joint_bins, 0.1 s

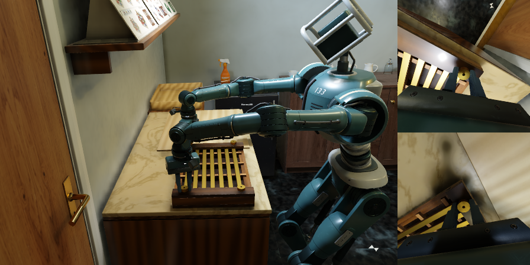R joints 84 17 -81 49 81 -91 -130, 617 -157 75, 0 0 -100, -32 -95 0, 27. L joints 101 21 -123 52 -64 74 130, 616 223 75, 0 0 -100, 96 28 0, 25. Torso joints 377. Base. Camera 511 1215 708, 4 -92 -39, -100 -3 -4

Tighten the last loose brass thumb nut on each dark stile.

127 128 131 128 125 127 171 49 127 129 132 129 124 129 87 48 128 128 128 128
